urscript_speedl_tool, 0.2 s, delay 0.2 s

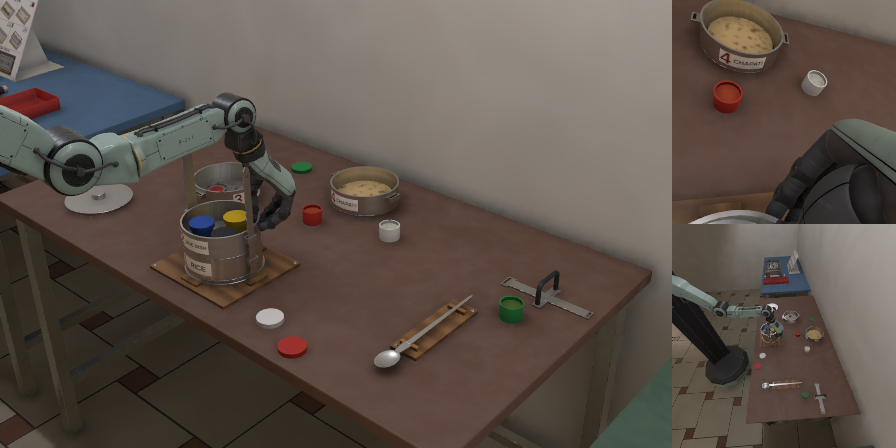R -178 886 1611, -34 94 2, 92 33 21, 0, tips 18 45 148, 27 64 149, 6 64 148, -15 58 144. Base. Camera 999, -1 49 87, 100 2 0

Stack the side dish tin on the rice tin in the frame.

speedl(in_tool([0.000, 0.000, 0.000, 0.00, 0.00, 0.00]), a=5)
rq_move(236)
set_thumb([0.003, -0.025, 0.002])
set_index([0.001, 0.030, 0.002])
set_middle([-0.001, 0.030, 0.003])
set_ring([0.000, 0.030, 0.002])
set_base([0.000, 0.000, 0.00])
